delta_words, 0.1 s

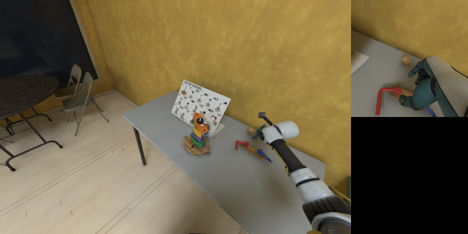R 465 573 551, -29 92 27, 68 0 74, 29, tips 15 16 124, 15 78 125, 6 44 75, -10 40 66, -21 39 59. Base. Camera 722, 0 62 78, 100 0 0

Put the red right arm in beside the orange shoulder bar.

R right 16 down 18 tipnear 1 cw 2 tipright 1 close 1t500500500i500500499m500500500r500500500l500500500 B500500500
